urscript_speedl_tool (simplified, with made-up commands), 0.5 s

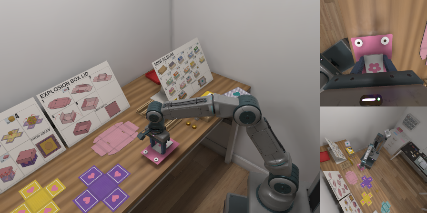R -50 873 756, 0 100 0, -74 0 67, 55. Base. Camera 924, -3 63 77, 100 5 0

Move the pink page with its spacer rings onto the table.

speedl(in_tool([0.081, -0.004, 0.064, 0.00, 0.00, 0.00]), a=5)
rq_move(140)
set_base([0.000, 0.000, 0.000])
